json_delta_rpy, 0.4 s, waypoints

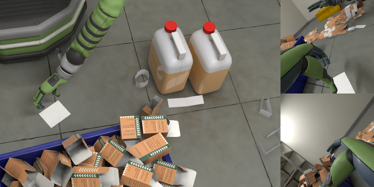R 644 -252 281, 52 85 9, 83 -53 20, 118, tips 15 -28 141, 23 110 144, 6 110 144. L 552 77 122, 6 -9 -99, -49 87 -11, 66, tips 15 0 145, 23 -81 144, 6 -81 144. Camera 1466 59 1765, -46 20 -86, 23 97 10

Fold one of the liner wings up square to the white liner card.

{"right": {"position": {"x": 0.2, "y": 0.6, "z": -0.4}}, "left": {"position": {"x": 5.2, "y": -1.3, "z": -41.1}, "rotation": {"roll": 2.0, "pitch": 1.9, "yaw": 0.0}, "index": {"index_x": -0.1, "index_y": -0.1, "index_z": 0.6}, "middle": {"middle_x": 0.0, "middle_y": -0.3, "middle_z": 0.5}}}
